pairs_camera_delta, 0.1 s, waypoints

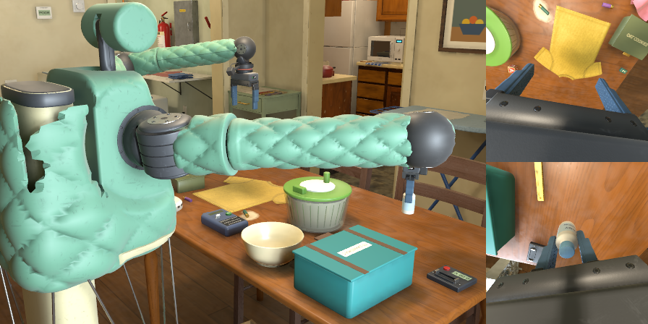R 508 106 1537, 0 96 28, 36 -26 90, 35. L 6 -222 1922, 1 96 28, -64 -21 73, 110. Base. Camera 720, -1 -96 -28

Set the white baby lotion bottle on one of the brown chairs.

R: position x=+5 y=+35 z=+31 rotation rx=+0.3 ry=-1.8 rz=-0.9 grip=-4 | L: position x=+0 y=+0 z=+0 rotation rx=+0.0 ry=+0.0 rz=-0.1 | base forward=+0 left=+0 turn_left=+0.0
